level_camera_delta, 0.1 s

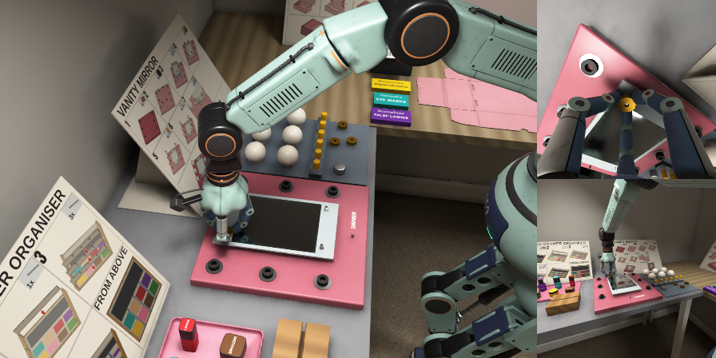R -79 786 686, 0 100 0, 7 0 100, 19, tips 0 -18 146, 15 8 146, -15 9 146. Base. Camera 841, 0 68 73, 100 -1 0

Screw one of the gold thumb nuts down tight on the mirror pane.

R500499500500551500485t500516492i480491488m519487489
